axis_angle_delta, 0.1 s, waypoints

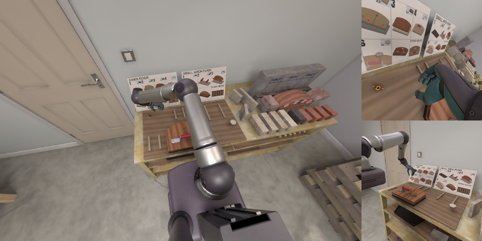R 642 205 949, -1 1 -100, 54 -84 -2, 24, tips 15 28 124, 21 66 125, 4 67 125, -12 67 122, -28 69 110. Base. Camera 13 141 1682, 55 -11 -83, -20 -98 0

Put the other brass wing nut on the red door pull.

position: 4.8 6.0 -5.3; rotation: -0.04 -0.04 1.00 12.7; gripper: 2.4; thumb: 0.0 0.0 0.0; index: 0.0 0.0 0.0; middle: 0.0 0.0 0.0; ring: 0.0 0.0 0.0; little: 0.0 0.0 0.0
base: 0.0 -0.1 0.0
